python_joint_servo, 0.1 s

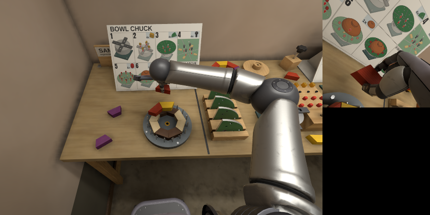R joints 95 33 81 96 -124 -81 89, 572 -65 964, 0 0 -100, 94 -35 0, 16, tips 13 18 104, 12 57 105, 5 38 53, -8 36 47. Torso joints 783. Base. Head -6 54. Camera 121 -8 1446, 58 -6 -81, -10 -100 0
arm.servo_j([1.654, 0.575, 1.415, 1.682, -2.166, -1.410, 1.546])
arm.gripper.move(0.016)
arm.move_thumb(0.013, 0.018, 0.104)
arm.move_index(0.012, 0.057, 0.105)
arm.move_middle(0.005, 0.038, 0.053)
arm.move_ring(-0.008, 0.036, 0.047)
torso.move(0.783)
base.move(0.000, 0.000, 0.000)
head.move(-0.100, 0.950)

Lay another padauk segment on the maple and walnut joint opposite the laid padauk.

arm.servo_j([1.654, 0.574, 1.415, 1.681, -2.166, -1.410, 1.545])
arm.gripper.move(0.001)
arm.move_thumb(0.014, 0.037, 0.100)
arm.move_index(0.015, 0.040, 0.100)
base.move(-0.008, 0.008, -0.052)
head.move(-0.098, 0.949)
